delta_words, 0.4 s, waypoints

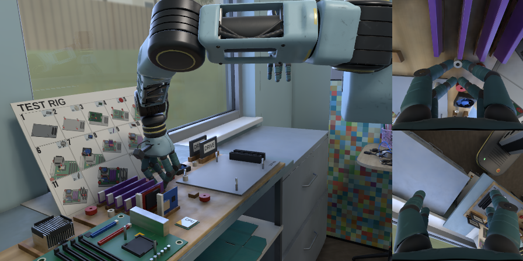R 293 76 1160, 0 100 0, -2 0 -100, 112, tips 19 -66 131, 19 66 131, -19 66 131, -19 -66 131. L -106 314 815, 6 99 12, -88 0 47, 11, tips 18 14 130, 19 -13 131, -19 -8 129, -19 8 129. Base. Camera 342, -1 22 98, 100 5 0

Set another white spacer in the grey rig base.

Rt500500500i500500500m500500500r500500500 L right 24 up 57 away 7 cw 3 close 11t500497499i500505498m500500500r500500500 B500500500
